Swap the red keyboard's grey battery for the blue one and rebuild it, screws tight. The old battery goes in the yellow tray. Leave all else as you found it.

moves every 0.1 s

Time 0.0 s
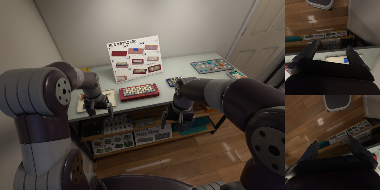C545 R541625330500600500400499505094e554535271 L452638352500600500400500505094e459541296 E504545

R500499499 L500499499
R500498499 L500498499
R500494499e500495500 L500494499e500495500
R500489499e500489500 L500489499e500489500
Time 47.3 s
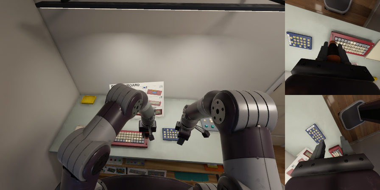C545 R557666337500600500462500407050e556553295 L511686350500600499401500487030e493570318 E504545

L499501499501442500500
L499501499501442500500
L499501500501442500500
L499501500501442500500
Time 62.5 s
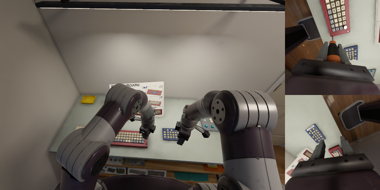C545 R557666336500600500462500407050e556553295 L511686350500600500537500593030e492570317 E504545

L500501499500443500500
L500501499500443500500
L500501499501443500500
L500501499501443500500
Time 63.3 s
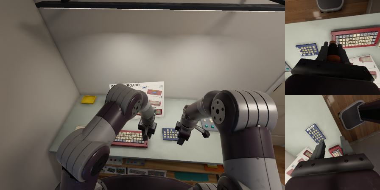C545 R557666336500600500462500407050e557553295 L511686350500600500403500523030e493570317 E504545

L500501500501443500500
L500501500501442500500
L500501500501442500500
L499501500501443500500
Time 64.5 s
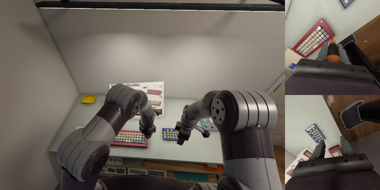C545 R557666336500600500462500407050e556553295 L511686350500600500565500424030e492570317 E504545

L499501499501488500500
L499501500500497500500
hold
L499501499
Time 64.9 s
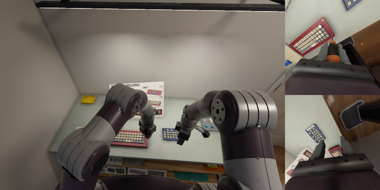C545 R557666336500600500462500407050e556553295 L511686351500600499568499427030e492571318 E504545

hold
L499500499501499500500
L499499499501498500500
L499498499501497500500
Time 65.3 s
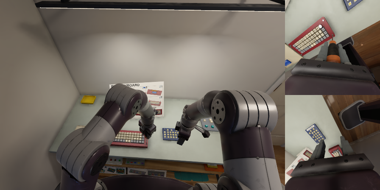C545 R557666336500600500462500407050e556553295 L511686350500600500570500428030e492570317 E504545

L499497499500497500500
L500496499500498500500
L500497499500498500500
L499497499500498500500
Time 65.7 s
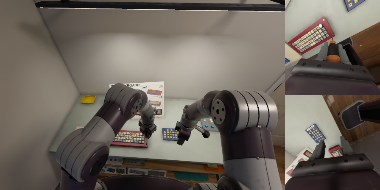C545 R557666336500600500462500407050e556553295 L511685350500600500572500431030e492570317 E504545

L499497499500498500500
L499492499500497500500
L500487499
L500486499500499500500
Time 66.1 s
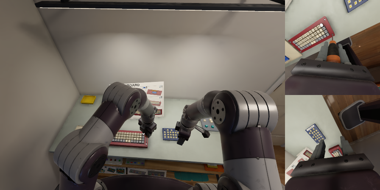C545 R557666336500600500462500407050e556553295 L511681350500600500574500433030e491568315 E504545

L499487499
L499492499
hold
hold
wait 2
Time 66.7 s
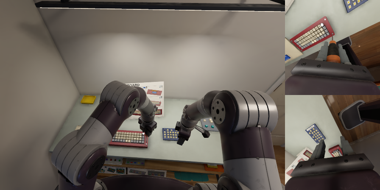C545 R557666336500600500462500407050e556553295 L511679350500600500575500433030e491565314 E504545

L499495500501507500500
L499492501501516500500
L500494503500529500500
L500499506500541500500
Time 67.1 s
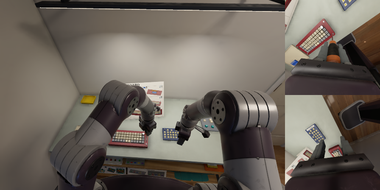C545 R557666336500600500462500407050e556553295 L511677351500600500556500417030e490565314 E504545

L500501508500549500500
L500500508500553500500
L500500508500554500500
L499500507500555500500
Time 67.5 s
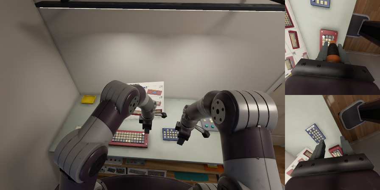C545 R557666336500600500462500407050e556553295 L512677355500600500480500402030e490566316 E504545

L499500507500555500500
L500500507500555500500
L500500508500555500500
L500500508500554500500
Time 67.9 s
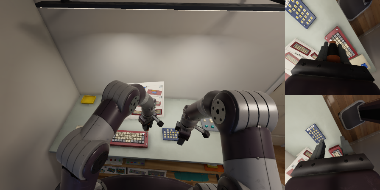C545 R557666336500600500462500407050e556553295 L512678359500600500414500449030e490568318 E504545

L500501508500554500500
L500500508500555500500
L499500507500555500500
L499500508500555500500
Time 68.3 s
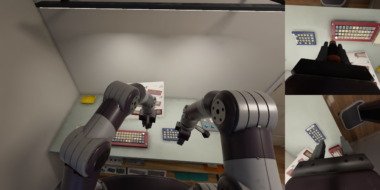C545 R557666336500600500462500407050e556553295 L512678363500600500405500530030e490570320 E504545

L500500508500555500500
L500500508500555500500
L500500507500554500500
L500500507500554499500
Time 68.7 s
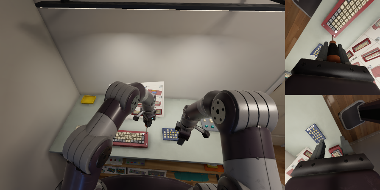C545 R557666336500600500462500407050e556553295 L512679367499600500458500591030e491573323 E504545

L500500507500553499500
L500500507501549500500
L499500505501538500500
L499499503500526500500
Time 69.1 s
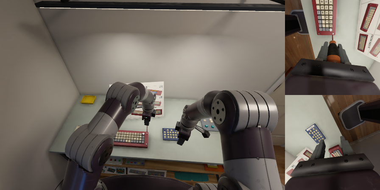C545 R557666336500600500462500407050e556553294 L512679370500600500528500596030e490574324 E504545

L499499501500514500500
L499499500500506500500
L499499499500502500500
L500499499501501500500
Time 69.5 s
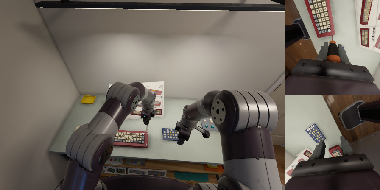C545 R557666336500600500462500407050e556553294 L512679371500600500541500591030e490575325 E504545

hold
hold
hold
L499505500
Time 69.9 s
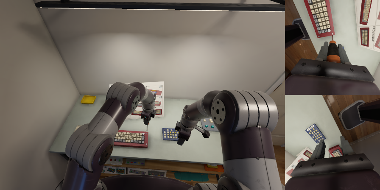C545 R557666336500600500462500407050e556553295 L512679371500600500542500591030e491575324 E504545

L499511500500501500500
L500512500
L500511500
L500510499
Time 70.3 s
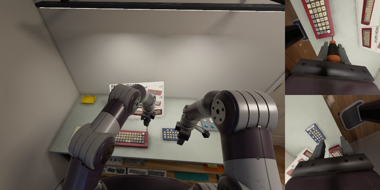C545 R557666336500600500462500407050e556553294 L512685371499600500542500591030e491579326 E504545

L499508499500496499500
L499504498500478499500
L499504498500458500500
L500504499500448500500
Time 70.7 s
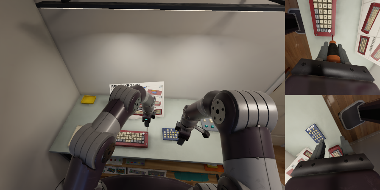C545 R557666337500600500462500407050e557553295 L512686372500600501511500599030e492580327 E504545

L500504499500446500500
L500504498500446500500
L499504499501446499500
L499503500501446499500
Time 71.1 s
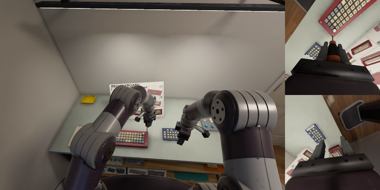C545 R557666337500600500462500407050e556553295 L512686371500600499435500576030e492580327 E504545

L500503500501446500500
L500503500501446500500
L500503500501446500500
L500501500501446500500
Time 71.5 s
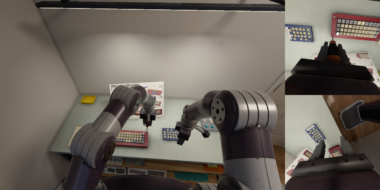C545 R557666336500600500462500407050e556553295 L512686371500600499400500504030e492580327 E504545

L500501500501446500500
L500501500502446500500
L499501500502446500500
L499501500501446499500
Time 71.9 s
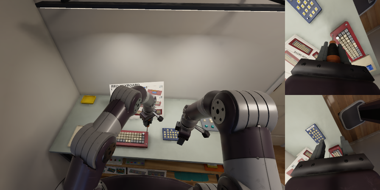C545 R557666336500600500462500407050e556553295 L513686371499600499428499430030e492580327 E504545

L499501501501446499500
L500501500501446500500
L500501500501446500500
L499501500502446500500
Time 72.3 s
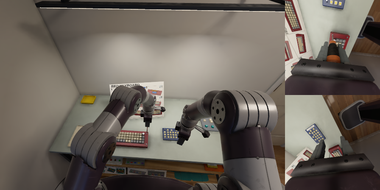C545 R557666336500600500462500407050e557553295 L513686372499600499502499400030e492581327 E504545

L499501500502446500500
L499501500501446500500
L499501500501450500500
L499501500502469500500
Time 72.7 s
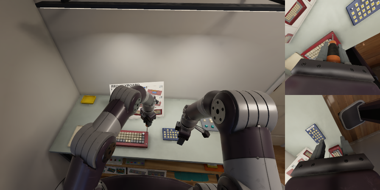C545 R557666336500600500462500407050e556553295 L512686372500600499573499431030e492581328 E504545

L500501500502489500500
hold
hold
L499497500
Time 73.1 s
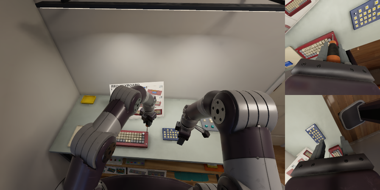C545 R557666336500600500462500407050e556553295 L512686372499600499579500439030e492581328 E504545

L499493500501504499500
L499492500501524499500
L499496498500546500500
L500499498500555500500
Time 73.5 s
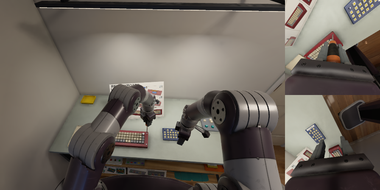C545 R557666336500600500462500407050e557553294 L512685371500600500552500414030e491579326 E504545

L500499499500556500500
L500499499500557500500
L500499499500557500500
L499499498500557500500
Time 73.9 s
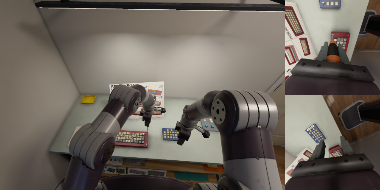C545 R557666336500600500462500407050e556553294 L513685371500600500468500405030e491579326 E504545

L499499498500557500500
L499499499500557500500
L500499499500557500500
L500499499500557500500
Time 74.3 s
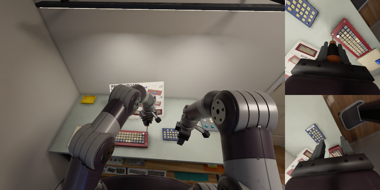C545 R557666336500600500462500407050e556553295 L513685371500600500407500464030e492579326 E504545

L499499498500557500500
L499499498500557500500
L499499499500557500500
L499499499500557500500
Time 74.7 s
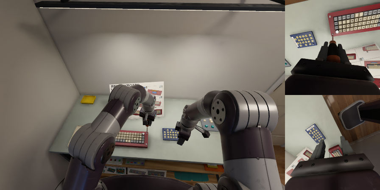C545 R557666336500600500462500407050e556553294 L512685371500600500412500548030e491579326 E504545

L499499499500557500500
L499499498500557500500
L499499499500557500500
L499499499500557500500
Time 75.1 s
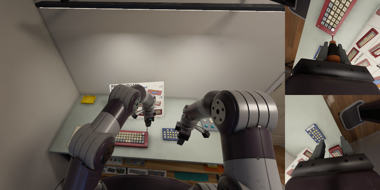C545 R557666336500600500462500407050e556553294 L512685371500600500480500598030e491579326 E504545

L499498499500557500500
L499499499501557500500
L499500499501553500500
L499503498500533500500
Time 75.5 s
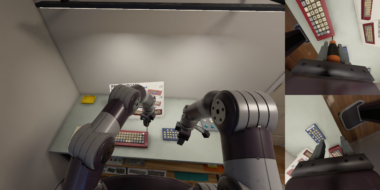C545 R557666336500600500462500407050e556553294 L512685371500600500561500580030e491579326 E504545

L499506499500507500500
L499505499500477500500
L500502499500454500500
L500502499501444500500
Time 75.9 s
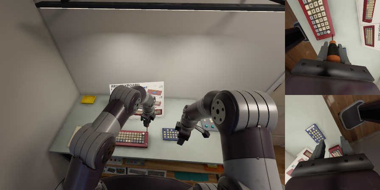C545 R557666336500600500462500407050e556553295 L512686371500600500538500592030e492580327 E504545

L500502499501442500500
L500502500500442499500
L499502500500442499500
L500502499501442499500
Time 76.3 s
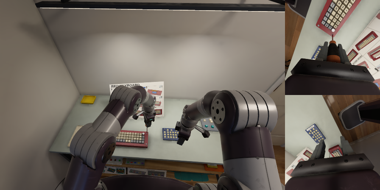C545 R557666336500600500462500407050e557553295 L512686371500600499454500589030e492580327 E504545

L500502499501442500500
L500502500501442500500
L499502500501442499500
L499502500501442499500
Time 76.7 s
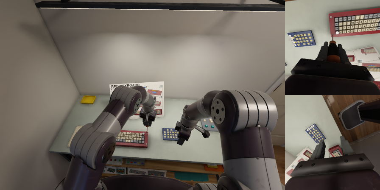C545 R557666337500600500462500407050e556553295 L512686371499600499402500522030e492580327 E504545

L499502500501442500500
L500502500501442500500
L499502500501442500500
L499502500501442500500
